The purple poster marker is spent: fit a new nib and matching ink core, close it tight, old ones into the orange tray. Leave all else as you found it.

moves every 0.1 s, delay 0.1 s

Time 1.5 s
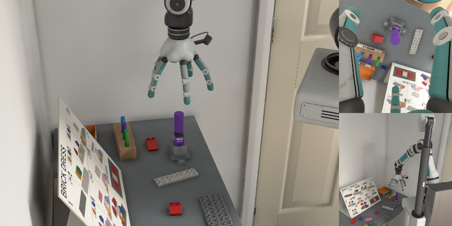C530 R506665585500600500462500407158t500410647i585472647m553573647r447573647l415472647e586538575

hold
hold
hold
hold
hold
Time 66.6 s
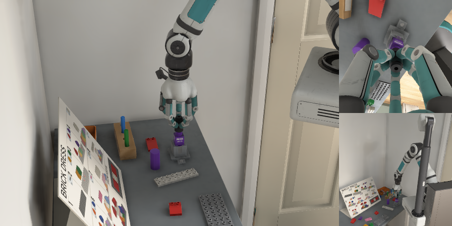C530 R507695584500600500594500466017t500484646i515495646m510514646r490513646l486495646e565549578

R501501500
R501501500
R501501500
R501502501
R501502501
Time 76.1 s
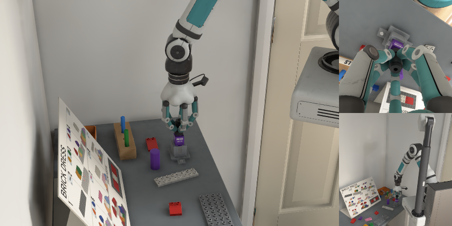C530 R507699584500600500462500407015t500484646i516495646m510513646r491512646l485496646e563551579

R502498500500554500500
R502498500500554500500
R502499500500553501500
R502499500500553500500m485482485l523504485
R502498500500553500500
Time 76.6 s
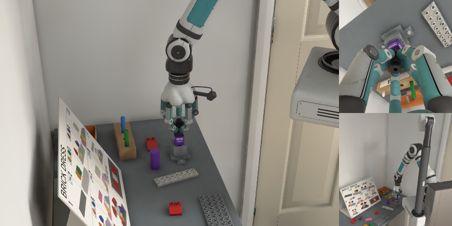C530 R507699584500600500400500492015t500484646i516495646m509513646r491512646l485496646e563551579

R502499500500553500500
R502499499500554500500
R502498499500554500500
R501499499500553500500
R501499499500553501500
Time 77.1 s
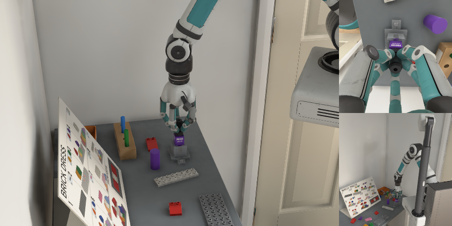C530 R507699584500600501432500573016t500484646i516496646m509513646r490512646l485495646e563551579

R501499499500553501500
R501499499499553500500i477505486m485481485r516484486
R501499499499554500500
R501499499500554500500
R500499499500553500500
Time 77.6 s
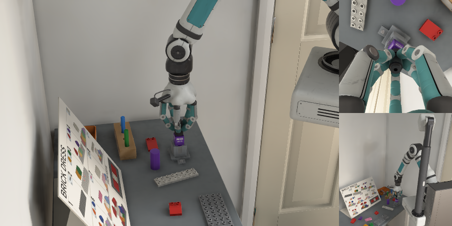C530 R508699584500600500526500597016t500484646i516495646m509513646r491512646l485496646e563551579

R500499499500553500500
R500499500500553501500
R500499500500552501500t500513493i481505489m487485489r512486489l519502489
R500499500500545500500t500505497i492502496m495494496r505495496l508501496
R500499500500533500500t500499500i500500499m500501500r500501500l499500500
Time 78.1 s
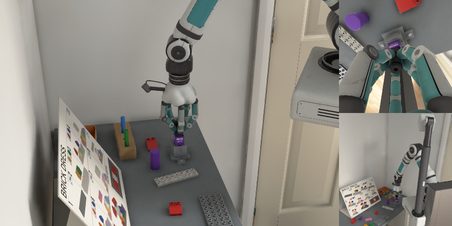C530 R507699584500600500594500533016t500484646i517495646m510513647r491513646l485495646e563551579

R500499500500514500500i501500500
R501499500500494500500t500499500m500500499r499500500
R501499500500473501500i500499500m500500499r500500499l500499500
R501499500500457501500t500497499i502499499m501501499r499502499l498499499
R501499500500450500500t500496499i503498499m502503499r498504499l496498499
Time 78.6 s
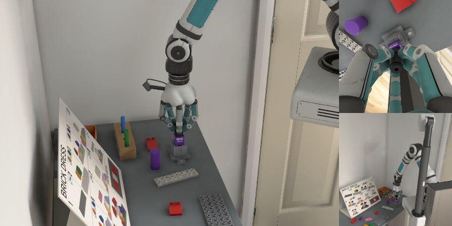C530 R507699584500600500592500539021t500482646i519495647m511516647r489514646l484495646e563551579

R501499501500448500500t500497500m503502500l496499500
R501499501499448500500i502499500m502502500
R502499501500449500500r499501501l498499501
R502499501500449500500t500499501i500500501
R502499500500449500500
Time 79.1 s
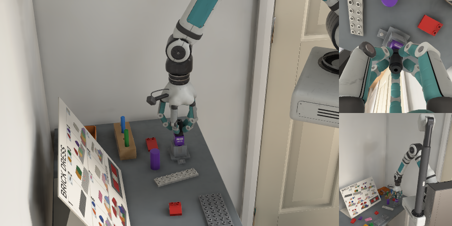C530 R507699584500600500520500598028t500479646i522493646m514518646r487518646l480494646e563551579

R501499500500449500500l499499500
R501499501500448500500t500499500
R501499501500448500500r499500500
R502499501500449500500
R502499501500449500500
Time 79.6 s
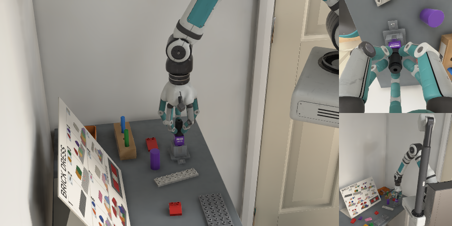C530 R507699584500600500431500572030t500477647i522493647m514519647r487518646l479493646e563551579

R501499501500448500500
R501499500500448500500
R501499500500449500500
R501499501500449500500
R501499501500449500500
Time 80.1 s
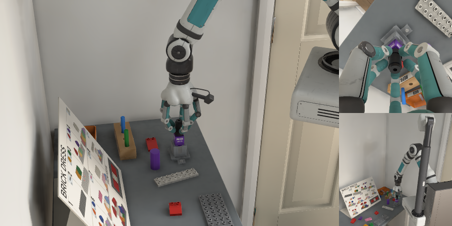C530 R507699584500600500401500484030t500477647i522493647m514519647r486518646l479493646e563551579

R501499501500449500500
R501499500500448500500
R501499500500448500500
R500499500500449500500
R500499501500449500500
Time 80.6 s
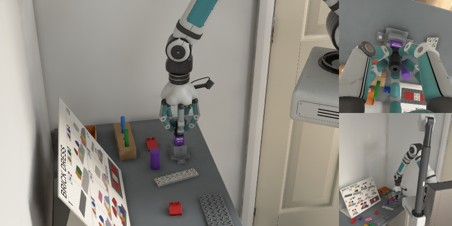C530 R507699584500600500457500410030t500477647i522493647m514519647r486518646l479493646e563551579

R501499501500448500500
R501499500500448500500
R501499500500449501500
R501499500500449501500
R501498500500452500500t500503500i497501500m498498500r502498500l502501500
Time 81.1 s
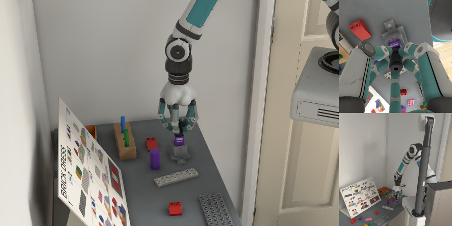C530 R507699584500600500558500419030t500477647i522493647m514519647r486518646l479493646e563551579

R501498500500460500500t500505500i495501500m497496500r503496500l504502500
R501499501500472500500t500505500i495501500
R502499501500487500500t500505500i495501500m497496500r503496500l504502500
Rt500505500i499500499m497496500r503496500l504501500
Rt500501500m497496500r503496500l504501500
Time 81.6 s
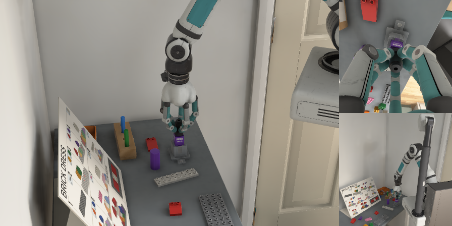C530 R507699584500600500587500451020t500483647i518495648m511515647r489514647l483495647e563551579

R501500500t500501499i497500499m499498499r501499499l501500500
Rt500507496i489503495m494492495r506493495l508502496
Rt500514493i480506490m489485489r510486490l516505490
R500500501500509500500t500519489i474508483m485480483r514481484l523507484
R500499500500522500500i475508484
R501499500500536501500t500517490i476507485l522505486
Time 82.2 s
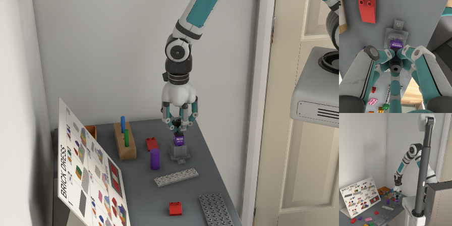C530 R507699584501600500581500442016t500484646i516496646m510513646r491512646l485496646e563551579

R501499500500546501500m485481485r514482486l521505486
R501499500500551500500i476506485
R501499501500553500500
R501499501500553500500
R501499500500553500500
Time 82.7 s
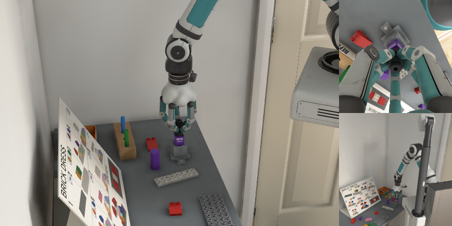C530 R507699584500600500506500400015t500484646i516496646m510513646r491512646l485496646e563551579

R501499500500553501500
R502499500500553501500
R502499500499553500500m485482485l522504486
R502499500499553500500
R502499500500553500500
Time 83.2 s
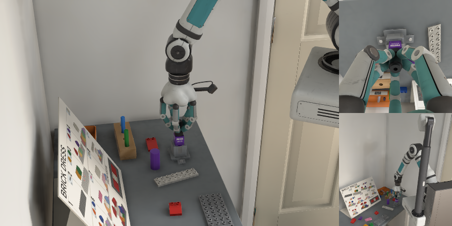C530 R507699584500600500420500441015t500484646i516496646m509513646r490512646l485496646e563551579

R502499500500552500500
R502499500500552500500
R502499500500553500500i476504485r516483485l522504486
R502499499500553500500
R502499499500553500500
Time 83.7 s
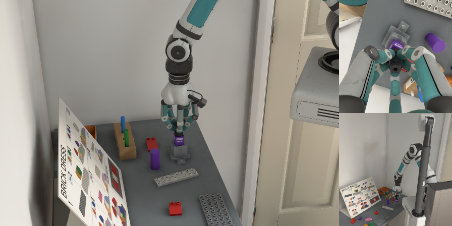C530 R507699584500600500406500534015t500484646i516496646m509513646r490512646l485496646e563551579

R502499499500553500500
R501499499500553500500
R501499499500553500500
R501499499500553501500
R501499499500553501500
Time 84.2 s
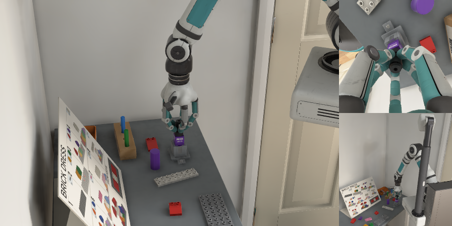C530 R507699584500600500478500597015t500484646i516496646m509513646r490512646l485496646e563551579

R501499499500552500500
R501499499500552500500l522502486
R501499499500553500500
R501499499500553500500
R500499499500553500500
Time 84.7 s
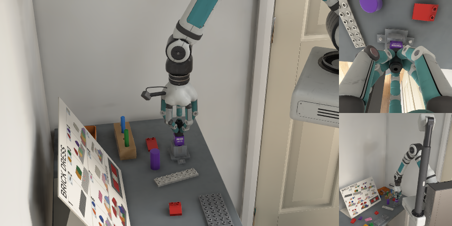C530 R507699584500600500576499565015t500484646i516496646m510513646r491512646l485496646e563551579

R500499500500548500500t500510495i486502493m491489493r509490493l513502493
R500499500500539501500t500501500i498500500m499499500r501499500l501500500
R500500500500524501500t500499500i501500500m500501500r500501500l499500500
R501500500500504500500
R501500500500484500500t500499499i500500499m500500499r499500499l500499499
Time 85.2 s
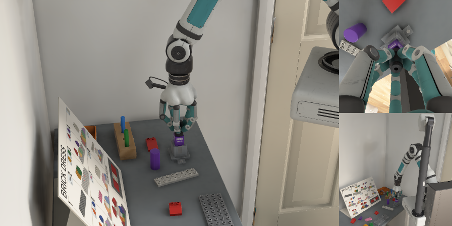C530 R507699584500600500599500513019t500483647i518495647m511515647r490514647l483496646e563551579

R501500500500464500500i500500499m500500499r499500499l499499499
R501500500500451500500t500495499i503498499m502503499r497503499l496498499
R501499500499447500500t500495500i504497499m503504499r497505500l495498501
R501499500499447500500m503504499r497506500
R502499501500447500500i502498500m502502500r499503500
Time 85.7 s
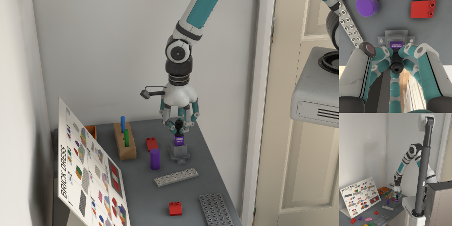C530 R507699583500600500562500578027t500478646i521494646m513518646r487517646l480494646e562551579

R502499501500447500500r500501501
R501499501500448500500m500499501
R501499501500448500500
R501499501500447500500
R502499501500447500500
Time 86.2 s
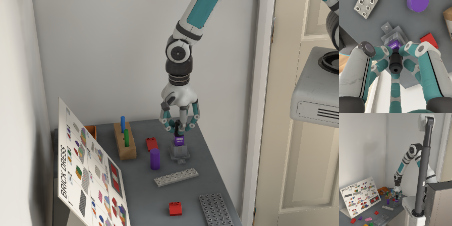C530 R507699584500600500469500595030t500477646i522493646m514519647r486519647l479494646e563551579

R502499501499447500500
R501499500499447500500
R501499500500447500500
R501499501500447500500
R501499501500447500500
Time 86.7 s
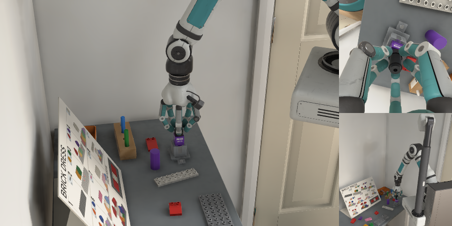C530 R508699584500600500403500525030t500477646i522493646m514518647r486519647l479494646e563551579

R501499501500448500500i501500501m499500500r501499500
R501499500500454500500t500503500i498501501m497497500r503496500l503501500
R501499500500464500500t500505500i496501500m497496500r503495500l505501500
R501499501500478500500i495502500m497496500r503495500
R501499501500491500500t500505500i495502500m497495500r504495499l505501500
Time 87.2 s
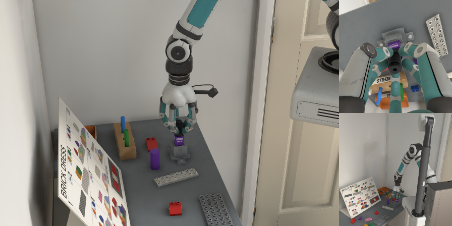C530 R507699584500600500415500447023t500481646i520493647m511516647r489516647l481494647e563551579

Rt500505500i495502500m497495500r501499499l505501500
Rt500499500i495502500m498497500l503501500
Rt500499499m500500499l500500499
R501500500500506501500t500508496i490503495m493490494r508489494l511504494
R501500500500516501500t500515492i482506488m488483487r513482488l519506488
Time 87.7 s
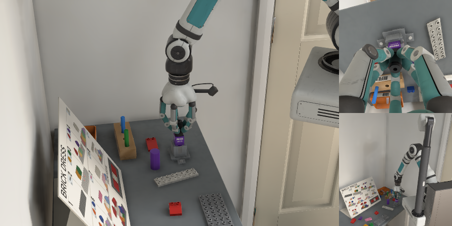C530 R507699584500600500417500444021t500481647i516495648m510514648r489515647l483494647e563551579

R501499501500529500500t500519490i476508483m484478483r516478484l525508484
R501499501500540500500
R501499500500547500500i478509484m485480484
R502499500500549500500l524506484
R502499500500549500500r514478484
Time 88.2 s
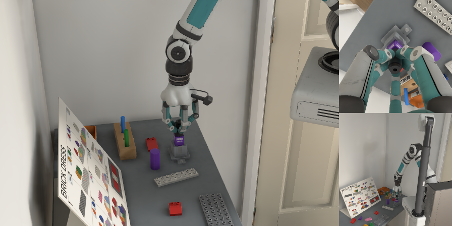C530 R507700584500600500400500508016t500484646i514494646m509512647r491514647l484496646e562551579

R502499500500548501500
R502499500500548501500
R502499500499549500500i479509485
R502499500499545500500
R502499500500539500500
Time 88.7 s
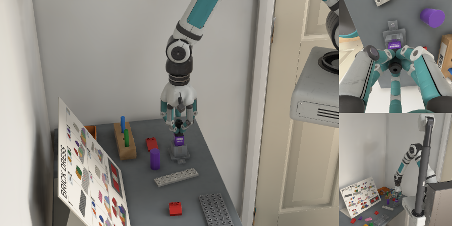C530 R507700584500600500445500583016t500484646i514495646m509513647r490514647l484496646e563551579

R502499500500532500500
R502499500500527500500
R502499500500524500500
R502499500499523500500i480510485r514478483l525505484
R502499499499523500500
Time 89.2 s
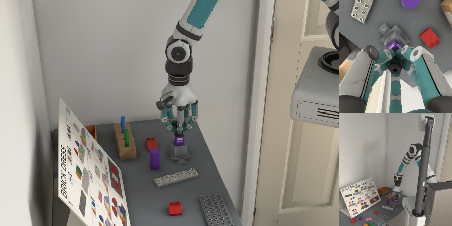C530 R507700584500600500497500600016t500484646i515495646m509513647r490514647l484496646e562551579

R502499499500523500500
R501499499500523500500
R501499499500523500500
R501499499500523500500
R501499499500523500500
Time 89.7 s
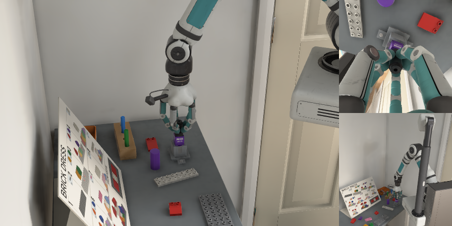C530 R507700584500600500539500592016t500485646i515494646m510512647r491514647l485497646e562551579

R501499500500523500500i480512485m483481483r513476483l524502485
R501499500500523501500
R501499500500520501500i481514485m481482483r511476483l524500485
R501499500499514500500
R500499500499509500500i481515486m479483484r510476484l524498486
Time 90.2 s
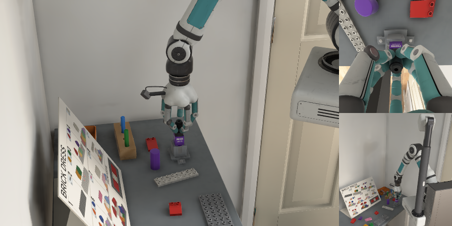C530 R508700584500600500571500570016t500485646i516493647m513511647r493514646l485498646e562551579

R500499500500508500500
R500499500500508500500i481517485m477484483r508476484l524496485
R500499500500508500500t501516490m476485483l524495485
R501499501500498500500t501516490r507475484l524493486
Rt501516490i480518484m475486483r506475484
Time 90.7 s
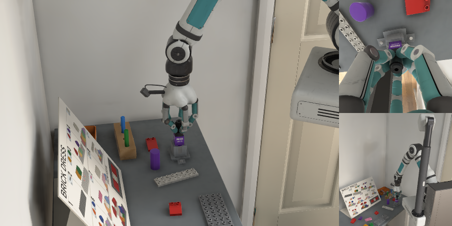C530 R508700584501600500578499563016t500485646i516494647m513510647r494514646l486499646e562551579

Rt501517490m474486483l525492486
hold
Rt501517490r506475484l525492485
R501499500500499500500t501510495i487507493m485491492r506487493l515497493
R501499500500497500500t500501499i499501499m499499499r500499499l502500499
R501499500499497500500t500499500i500499500m500501500r500501500l499500500
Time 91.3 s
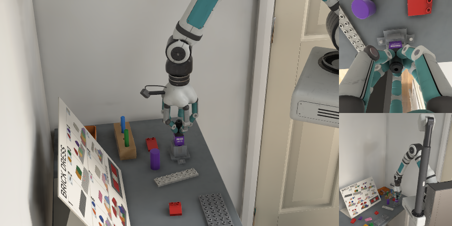C530 R508700584501600500575499566016t500484646i517495647m513511647r494515646l485498646e562551579

R501500500499498500500i500500499m500501500r499500500
R501500501t500499499i500500499r499500499l499499499
Ri501500499m500501499
R501496500t500496499i504499499m502504499r497503499l496498499
R501489500t500491500i508498500m503509499r493506500l491494500
R500478501t500492501m502509500r492505501
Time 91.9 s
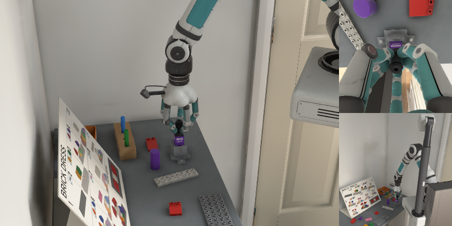C530 R507699584501600500573500568022t500482646i519493646m515513647r492517646l482498646e563551579

R499465503t500495501i504499501m500506500r494503501l495496501
R491461508500498500500t500504500i496501500m496498500r500496500l503499501
R477470516500494500500t500505500i495502500m496497500r502496500l503500501
R465483523500492500500i495502500r503496500l504501500
R458493528500491500500i497501499m498498499r502498499l503501499
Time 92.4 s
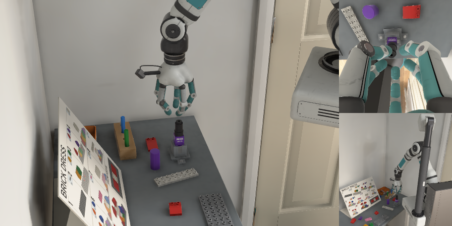C530 R502684587500600500570500571030t500478646i522493647m514518647r486519646l477493647e570545579

R456498530500490500500t500506497i490503495m494492495r506492495l511503495
R456499530500490501500t500499500i499500500m500499500r500499500l501500500
R456498530500490501500t500504498i494502497m496495497r504495497l506502497
R456498530500489501500t500507497i490503495m494492495r506492495l509503495
R459505527500490501500t500510495i486505492m492489492r508489492l513504492
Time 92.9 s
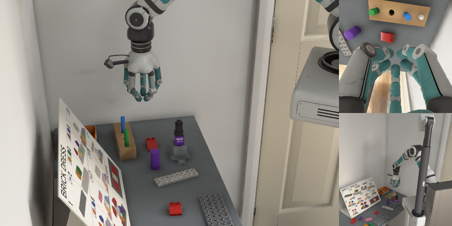C530 R475682604501600499554500584018t500482645i515495644m510513644r491513644l484495644e554561588

R466515523501493501500i490503495m494492495r506492495l509503495
R477521516501495501500t500493504i510497505m506508505r494508505l491497505
R490520508500497501500m506508506
R498514502l491498505
hold
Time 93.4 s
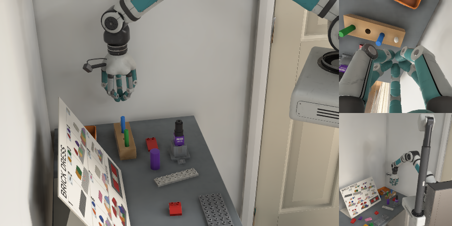C530 R462691613500600499545500589020t500481646i517494645m511515645r490514645l484494645e546574592

hold
hold
R502499501
R502503501
R502510501
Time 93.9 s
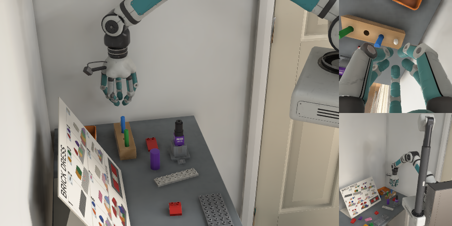C530 R462692613500600500545500589024t500480647i519493646m512516647r488516646l481494646e546574592

R502519501
R501525501
R501528500
R501528500
R501525501t500503500i498501500m498497500r501499500l502501500
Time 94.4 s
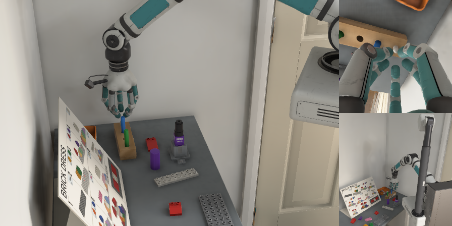C530 R462704613500600500545500589024t500480647i519493646m512516647r488516646l481494646e542580593

R502521501t500505500i496502500m497496500r502497500l504501500
R502515500t500505500m497496500
R501506500t500505500i496501500m497495500r502497501l505501500
Rt500505500i496501500m497495500r502497500l505501500
Rt500505500i496501500m497496500r503496500l505502500
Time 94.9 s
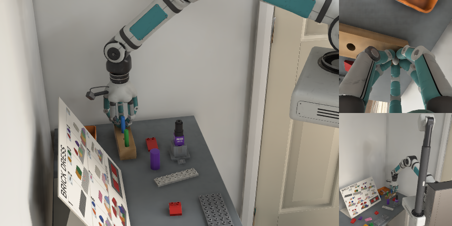C530 R462712613500600500545500589014t500486647i515495646m508512647r490514647l485495647e540586594

Rt500505500i496502500r503496500l505502500
Rt500500499i495502500m500500499r503496500l505502500
Ri495502500r503496500l501500499
Rt500505498i496501498m497495497r502496498l505501497
Rt500511495i489503492m491488492r507490492l513504492
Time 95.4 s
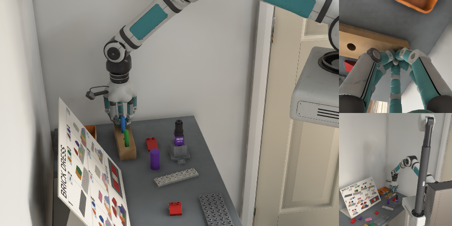C530 R462712613500600500545500589010t500487647i512496648m508511647r493510648l488496648e540586594

Rt500517491i482506486m487482487r512484486l520507486
Rt500517490i479507485m486481485r513483485l522507485
R502496500i480506486r512483486
R502488501
R502475500
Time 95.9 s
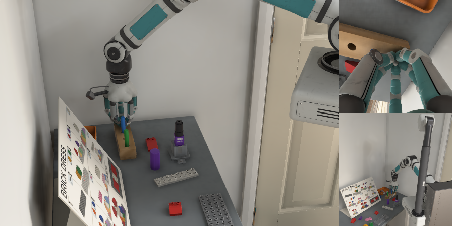C530 R462712613500600500545500589005t500491646i511497646m506509646r494509646l490497646e540586594

R505461498
R514455492
R528461483
R539470476i481506487r512484487
R544477472
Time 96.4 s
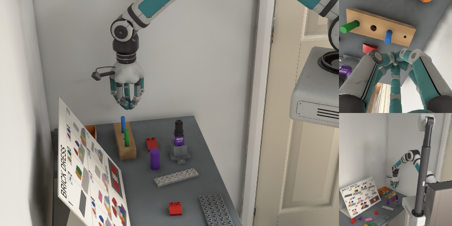C530 R470693608499600500545501589005t500491646i511497646m506509646r494509646l490497646e548570591

R546481471
R547482471
R547482471
R546482472
R542490474
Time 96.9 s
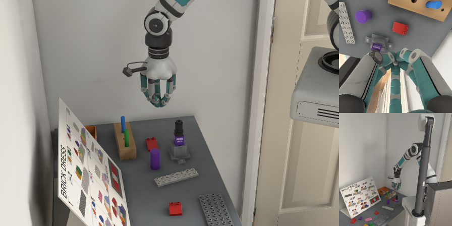C530 R495683592499600500545500589005t500491646i511497646m506509646r494509646l490497646e565549582

R533505480t500516490m486481485r511485488l520507486
R522517487
R511520494
R504515499
R501506501
